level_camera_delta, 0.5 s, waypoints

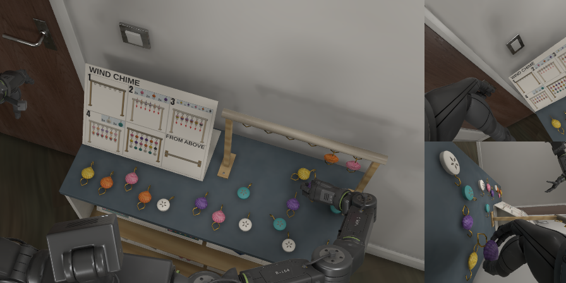R 311 1608 643, -6 75 66, -99 -13 6, 35, tips 12 16 104, 20 64 105, 5 63 105, -8 34 48, -18 35 43. L -466 1217 726, 0 100 0, -15 0 -99, 81, tips 13 10 103, 18 -89 104, 3 -90 105, -11 -90 102, -24 -88 86. Base. Camera 2455, 0 90 44, 100 0 0

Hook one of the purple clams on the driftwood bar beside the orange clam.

R484433512549491497485t502515497i499492499m500494499r500501499l500500500 L500500500 B500500500
